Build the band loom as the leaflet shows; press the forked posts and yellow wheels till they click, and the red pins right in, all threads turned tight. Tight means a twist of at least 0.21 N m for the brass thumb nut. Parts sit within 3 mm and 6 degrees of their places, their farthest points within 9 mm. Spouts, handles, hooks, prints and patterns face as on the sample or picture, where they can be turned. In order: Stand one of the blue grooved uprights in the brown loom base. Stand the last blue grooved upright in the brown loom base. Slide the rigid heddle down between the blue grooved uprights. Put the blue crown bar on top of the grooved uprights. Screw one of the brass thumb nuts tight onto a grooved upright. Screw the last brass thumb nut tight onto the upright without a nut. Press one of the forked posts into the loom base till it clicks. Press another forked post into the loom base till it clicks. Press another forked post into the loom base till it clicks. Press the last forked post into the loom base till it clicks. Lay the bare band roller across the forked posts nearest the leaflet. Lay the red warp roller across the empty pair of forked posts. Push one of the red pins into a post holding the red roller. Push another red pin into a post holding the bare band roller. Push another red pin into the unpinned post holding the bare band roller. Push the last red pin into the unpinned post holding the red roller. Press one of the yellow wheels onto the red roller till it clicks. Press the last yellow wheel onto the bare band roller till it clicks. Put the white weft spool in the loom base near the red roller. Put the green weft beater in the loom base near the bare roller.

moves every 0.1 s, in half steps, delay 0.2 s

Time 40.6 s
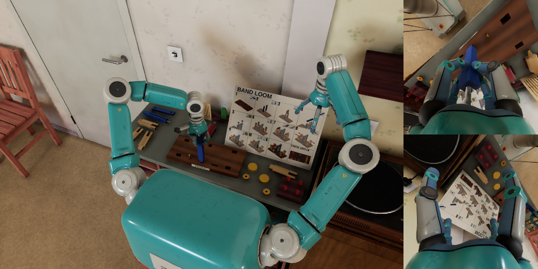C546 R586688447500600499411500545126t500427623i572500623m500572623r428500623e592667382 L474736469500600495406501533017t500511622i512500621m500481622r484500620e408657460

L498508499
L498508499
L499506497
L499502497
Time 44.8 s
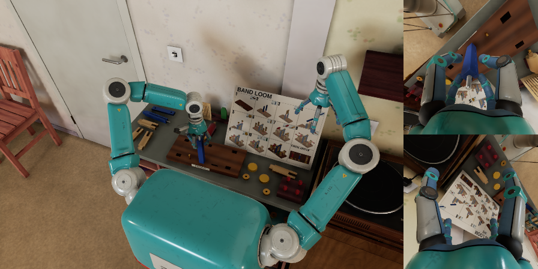C546 R586688447500600499411500545126t500427623i572500623m500572623r428500623e592667382 L474735470501600496406502533044t500528623i529500623m500471623r471500623e407657461

L499434497500516500500
L499436497501524498500
L499444497501528498500
L500456500500526500500
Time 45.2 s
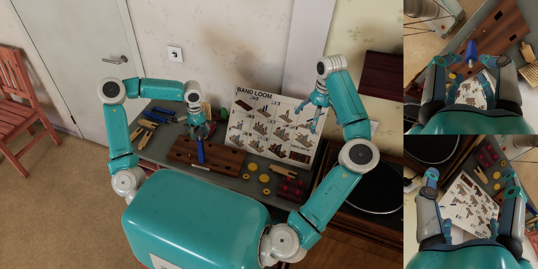C546 R586688447500600499411500545126t500427623i572500623m500572623r428500623e592667382 L474723470501600496408502539044t500528623i528500623m500471623r471500623e404654458

L500476500500516500500
hold
hold
L499498497
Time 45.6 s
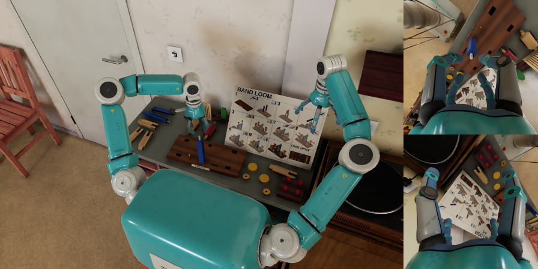C546 R586688447500600499411500545126t500427623i572500623m500572623r428500623e592667382 L474714470501600496417503555044t500528623i528500623m500471623r471500623e403653457

hold
B500500499
B498500494
B496500484
B494500473
R500496494 L500496496e503494497 B492499464
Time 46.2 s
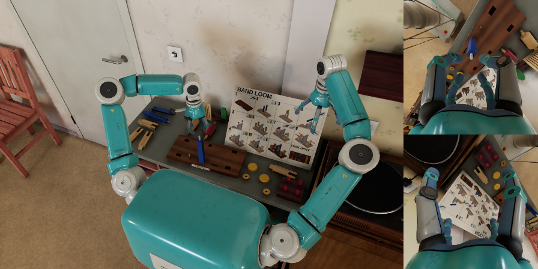C546 R586689446500600499411500546126t500427623i572500623m500572623r428500623e592667381 L474714470501600496417503555044t500528623i528500623m500471623r471500623e404653457

L501498498 B489498455
B487497446
R499498497 L501498498 B485496436
B484494427
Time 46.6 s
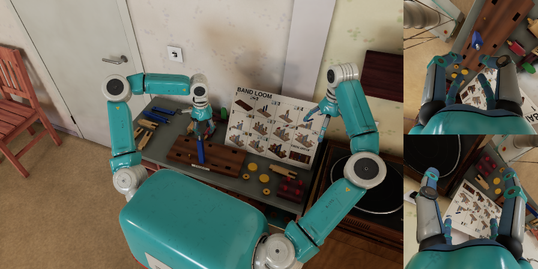C546 R591688433500600499416500554126t500427623i572500623m500572623r428500623e592667367 L482714466500600496422503563044t500528623i528500623m500471623r471500623e411652460

R501498498 B483493416
B482491407
R501498498 L501498498 B481490400
L501498498 B481488395
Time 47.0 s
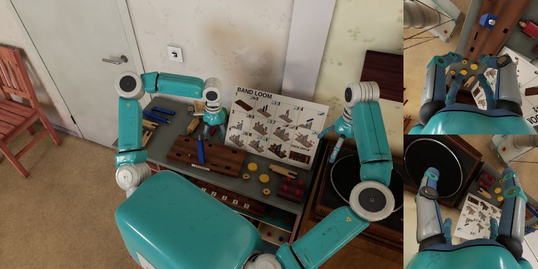C546 R597688408500600499425500566126t500427623i572500623m500572623r428500623e587667343 L494714459500600496433503574044t500528623i528500623m500471623r471500623e423652463

R501498498500502500500 B482485393
R501498498 B484483393
B485481394
B485479398
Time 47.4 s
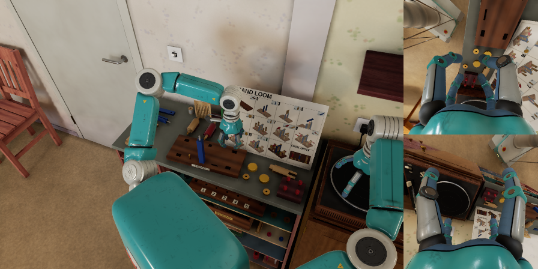C546 R598688377500600500440500580126t500427623i572500623m500572623r428500623e574667312 L508714447499600496449503586044t500528623i528500623m500471623r471500623e441652466

B486477402
B487474409
B489472415
B490471422
